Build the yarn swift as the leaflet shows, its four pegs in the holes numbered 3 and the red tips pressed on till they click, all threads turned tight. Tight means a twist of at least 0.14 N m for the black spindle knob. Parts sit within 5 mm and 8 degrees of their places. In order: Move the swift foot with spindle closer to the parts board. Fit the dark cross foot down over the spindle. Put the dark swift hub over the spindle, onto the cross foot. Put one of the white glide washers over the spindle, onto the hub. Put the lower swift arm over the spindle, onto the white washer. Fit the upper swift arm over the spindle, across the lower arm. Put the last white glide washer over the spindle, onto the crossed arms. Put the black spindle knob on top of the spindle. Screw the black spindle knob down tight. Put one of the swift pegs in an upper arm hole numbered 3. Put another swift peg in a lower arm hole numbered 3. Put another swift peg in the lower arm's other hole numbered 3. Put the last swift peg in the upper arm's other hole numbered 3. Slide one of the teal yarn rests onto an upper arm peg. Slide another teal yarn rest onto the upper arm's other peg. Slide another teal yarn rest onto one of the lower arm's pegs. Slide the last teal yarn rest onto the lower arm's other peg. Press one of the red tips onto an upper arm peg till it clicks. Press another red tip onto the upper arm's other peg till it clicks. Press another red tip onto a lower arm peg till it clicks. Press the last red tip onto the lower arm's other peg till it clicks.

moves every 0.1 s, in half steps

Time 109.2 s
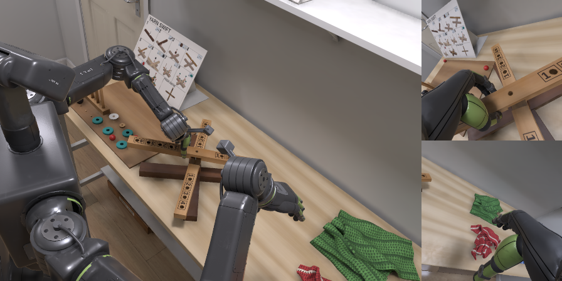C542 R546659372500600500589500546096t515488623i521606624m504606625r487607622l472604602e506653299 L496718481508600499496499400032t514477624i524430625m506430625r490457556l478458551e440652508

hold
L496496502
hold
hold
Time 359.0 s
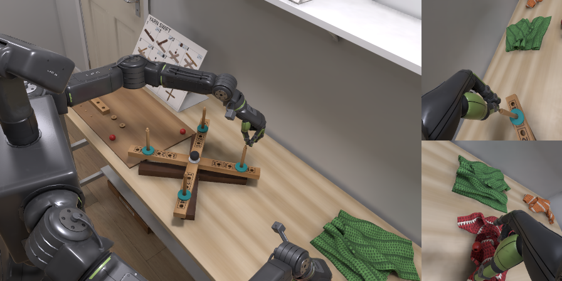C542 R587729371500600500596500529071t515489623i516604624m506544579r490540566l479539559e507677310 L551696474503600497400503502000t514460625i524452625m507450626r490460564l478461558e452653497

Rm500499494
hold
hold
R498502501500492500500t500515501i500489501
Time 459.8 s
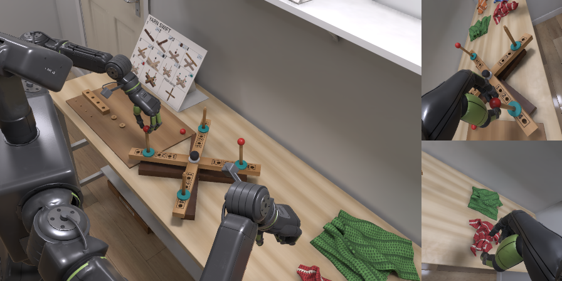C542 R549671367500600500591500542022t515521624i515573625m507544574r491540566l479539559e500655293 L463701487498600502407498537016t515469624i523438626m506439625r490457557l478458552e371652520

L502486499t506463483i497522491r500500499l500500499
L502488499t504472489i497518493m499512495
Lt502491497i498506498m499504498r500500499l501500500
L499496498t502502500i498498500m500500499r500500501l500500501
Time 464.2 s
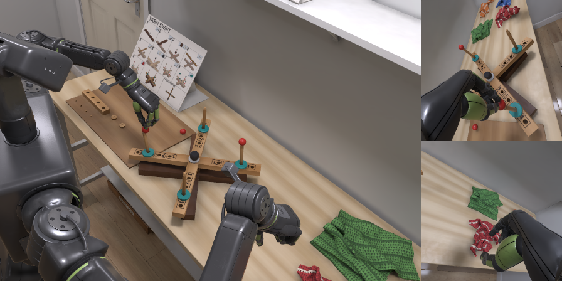C542 R549671367500600500591500542022t515521624i515573625m507544574r491540566l479539559e500655293 L462698488500600499407501536000t515460625i524448626m506447625r490460566l479461559e368651520

L496512500t502482493i497510496m499508496r500500498l500500499
L497514499t504471486i496516493m499513493r500500497l500500497
L496516502t503477490i497513495m499509495l501500497
L496518502t503483493i497510496m500504498r500500497
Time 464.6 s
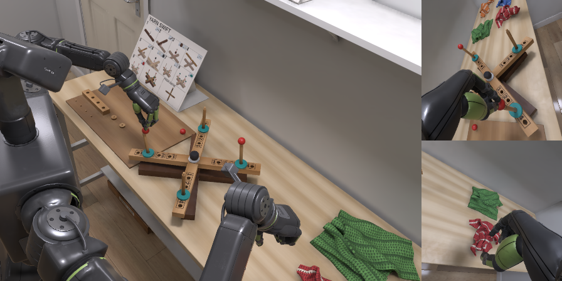C542 R549671367500600500591500542022t515521624i515573625m507544574r491540566l479539559e500655293 L462699488501600499407501536000t515458624i525448626m506452623r490460563l479461557e368652520

L496522502501500502500t501490496i497507497m500501499r500500497l500499498
L496524502t501494498i498505498m501499500r500499498l500499499
L499500503500500500500
L499498503m500501500r500500501l500500501
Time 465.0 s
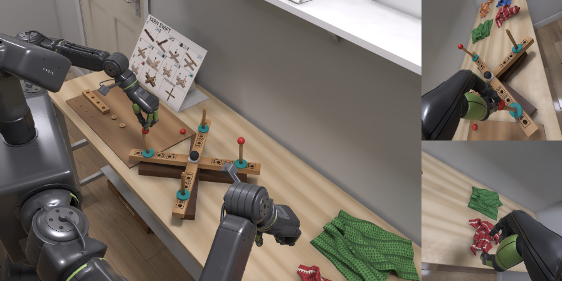C542 R549671367500600500591500542022t515521624i515573625m507544574r491540566l479539559e500655293 L462699488501600499407501536000t514458624i524448626m506450624r490459561l479460555e368651520

hold
hold
hold
hold
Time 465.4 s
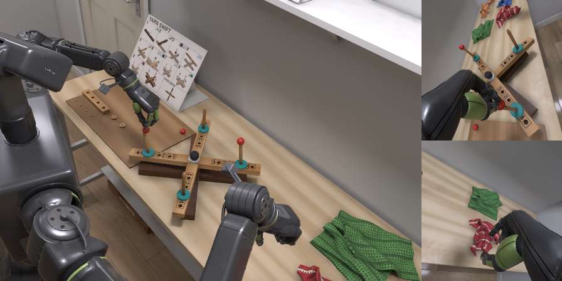C542 R549671367500600500591500542022t515521624i515573625m507544574r491540566l479539559e500655293 L462698488501600499407501536000t515458624i525449626m506450624r490459562l478460556e368651520

Lr500500501
L497506499501500502500
L495504498
L493504499
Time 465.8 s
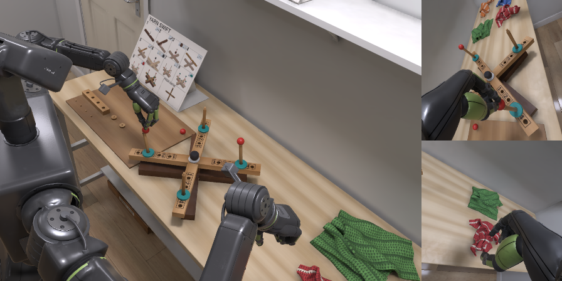C542 R549671367500600500591500542022t515521624i515573625m507544574r491540566l479539559e500655293 L462698488501600500407501536000t515458624i525449626m506450624r490460563l478460556e368651520

L492504502
L492504502
L491504500
hold
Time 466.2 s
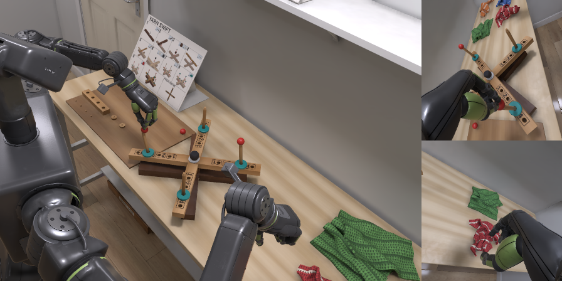C542 R549671367500600500591500542022t515521624i515573625m507544574r491540566l479539559e500655293 L461698488501600500407501536000t515458624i525449626m506450624r490460563l478460556e367651519

L494504501
L496504500
hold
hold
hold
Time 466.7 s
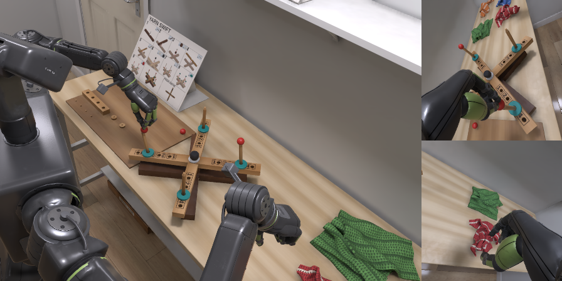C542 R549671367500600500591500542022t515521624i515573625m507544574r491540566l479539559e500655293 L460698488501600500407501536000t515458624i525449626m506450624r490460563l478460556e366651519

L499504498t501496499i498503499m500499500l501500501
L500504500t500502500i500497500m500495501r500500502l500500502
L500504500t500505500i500495499m500493501l500501503
L500506500t500511500i501490500m500488501r500500502
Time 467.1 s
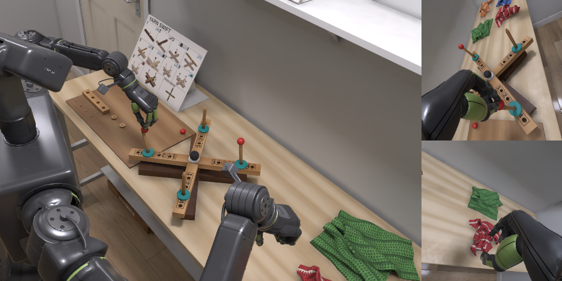C542 R549671367500600500591500542022t515521624i515573625m507544574r491540566l479539559e500655293 L461698488501600500407501536000t515460624i524446625m506447623r490460565l478461559e367651519

L502506499t500509501i500492500m501491502r500500502
Lt500511501i499488500m501486503
L501506497i499490499m501486503
Li498491499m500485503
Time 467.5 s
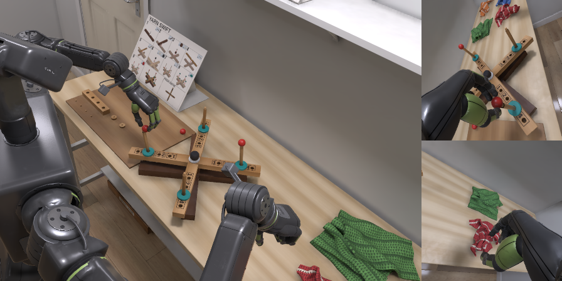C542 R549671367500600500591500542022t515521624i515573625m507544574r491540566l479539559e500655293 L461700488500600500407500536024t515471625i524433625m507433626r490460566l478461559e368651520

Lt500501500i499496500m500494501
L500498500500500500500i500502501m500502500
Li501504501m500505500
Lm500505499
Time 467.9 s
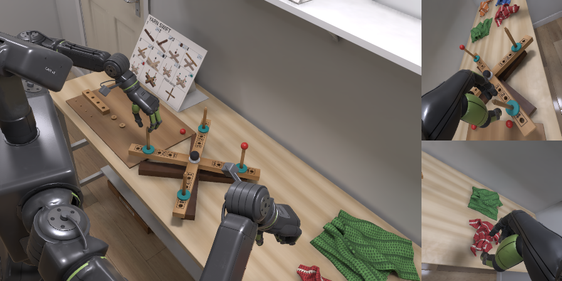C542 R549671367500600500591500542022t515521624i515573625m507544574r491540566l479539559e500655293 L462700488500600499407500536024t515472625i524433625m507432626r490460566l478461559e368652520

hold
hold
hold
hold
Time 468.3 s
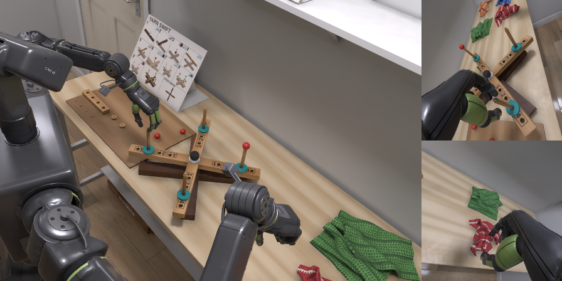C542 R549671367500600500591500542022t515521624i515573625m507544574r491540566l479539559e500655293 L462700488500600499407500536023t515472625i524434625m507434625r490460566l478461559e368652520

hold
hold
hold
hold
